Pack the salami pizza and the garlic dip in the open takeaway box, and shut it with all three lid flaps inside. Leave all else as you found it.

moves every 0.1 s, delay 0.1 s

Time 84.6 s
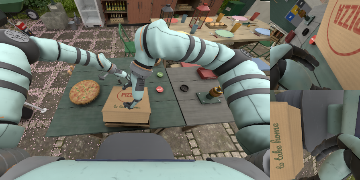C556 R492575294439576520521540411045t512510604i517568605m503568605e579551310 L484623348514599499401514502045t512490604i518432606m504432605e418537309

hold
hold
hold
R498512492502500500500 L500502499
R494526484505500500500 L500505498
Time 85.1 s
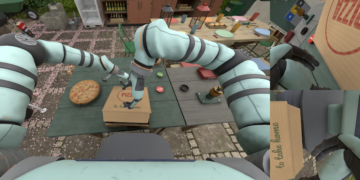C556 R492576294439576520521541411045t512510604i517568605m503568605e580551310 L486626348514599500401514503045t512490604i518432606m504432605e420539309

R491535479507500500500 L501508497
R490540476508500500500 L501509496500501500500
R492536480507500500500e489530496 L500508495
R496528487505500500500 L500507495
R499521495 L501504496
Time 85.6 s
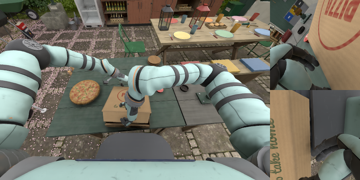C556 R487596284439573530521551417045t512510604i517568605m503568605e574564309 L486631347514599500401514504045t512490604i518432606m504432605e420543310

R500517501501500500500
R501515505
R501515508 L500499499
R501514509502500500500i501499500
R501513508503500500500
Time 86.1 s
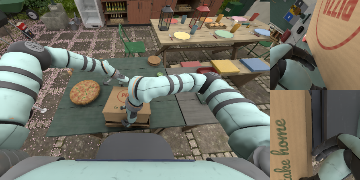C556 R487606287439572531521553418046t512510604i517570605m503568605e575574306 L486632347514599500401514503045t512490604i517432606m504432605e420544310

R501514506i502497500 Li501499499
R500516504i502496500
R500519503496501500500
R501520503490500500500i502495500
R501520503486500500500e505520489
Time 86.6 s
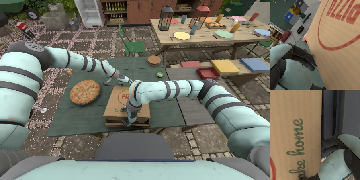C556 R487615289439574528521550416046t512511604i517570605m503568605e576580304 L486632347514599500401514503045t513490604i518432605m504432605e420544310

R500519502484500501500 Li501500501
R500514500481500501500i501494500
R501508498477500501500 L501498498
R500505498475500501500i500493500 L500499497
R499505497476500501500t503502500i499494500 L500499496
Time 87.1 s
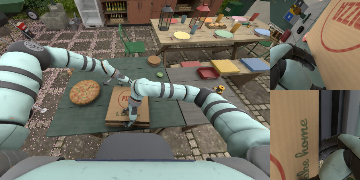C556 R487624288438578499520516403047t510509604i519568605m503568605e578588299 L486632347514599500401514503045t513490604i518432606m504432605e420544310

R499504496478500501500t504502501 L500499494
R500503496481500501500t504503500 L500498494
R500501497489500500500i499502500 L500498496
R500499498496500500500t504502500i500504500
R500499498i500504500
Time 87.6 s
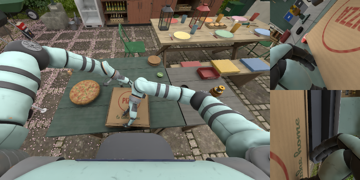C556 R487626286437574475521485403044t511510604i518565606m503568605e575592296 L486632345514599500401514503045t513490604i518432606m504432605e419543309

Rt504503500 Li500501500
Rt505503500
hold
R500498499t505500500i500503500m500503500 L500497499t500503500i500497499m500497500
R500493498t506494501i500509500m500508500 L500492500t500508500i500491499m500492500
R501486498t506487500i500512500m500512500 L500484500t500512500i500485499m500488500
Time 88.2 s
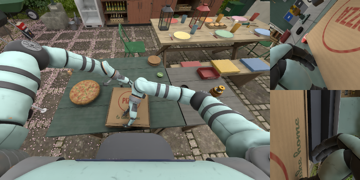C556 R487625286437573475521485403047t513510604i518569606m503569605e575592296 L486632345514599499401514503048t512491604i518431605m504430605e419543309

R504477499499502499500t500488500 L496475499500499500500i500489500
R509471500498505499500t497493500 L490469498500497499500i500495500
R519473502496509499500t496498500 L480469494500495497500
R529477506494513498500 L471472489501493495500
R537484510492517497500 L464476483501491494500
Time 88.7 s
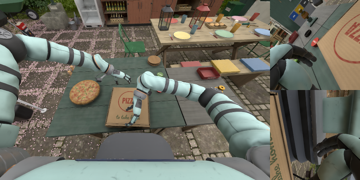C556 R493613287436574479510480402070t514498605i518580606m503580605e583587297 L479618344517598501402517498070t512502604i518419605m504420605e412533306

R542488512491519496500 L459479480501490494500
R544490512491520496500 L457480480500490494500
R544490512491521496500 L457481480500490494500
R544490513491520496500 L461482481500490494500
R543490513491520496500 L465484484500491494500
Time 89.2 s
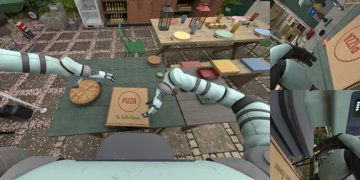C556 R517607295436576492471466411069t513498605i518580606m503580605e609581285 L457607334528596508407529479071t512502604i518419605m504420605e387528286

R540491512492519496500 L474489488500494496500
R535492510493516497500e524479476 L484493492500496498500
R526494508495512498500 L492496496
R517496505497508498500
R508497502498504499500
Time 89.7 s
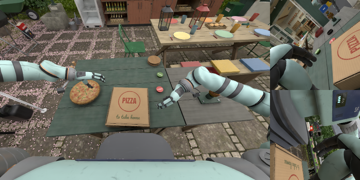C556 R536603302439580501443458430069t513498605i518580606m503580605e625569269 L447602330532594511411534471071t512502604i518419605m504420605e377527272

hold
hold
hold
hold
hold
R499500499
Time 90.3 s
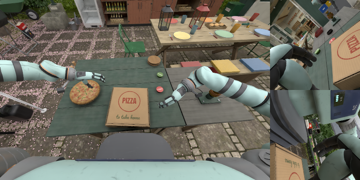C556 R536602302440580501442457431069t513498605i518580606m503580605e626569269 L447602330532594511411534471071t512502604i518419605m504420605e377527272

hold
hold
hold
hold
hold
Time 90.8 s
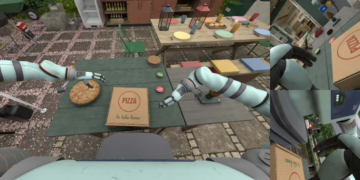C556 R536603302440580501442457431069t513498605i518580606m503580605e625569269 L447602330532594511411534471071t512502604i518419605m504420605e377527272

hold
hold
hold
hold
hold
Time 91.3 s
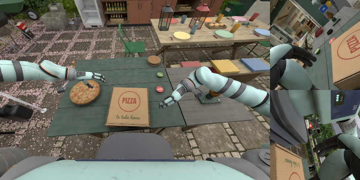C556 R536603302440580501442457431069t513498605i518580606m503580605e625569269 L447602330532594511411534471071t512502604i518419605m504420605e377527272

done
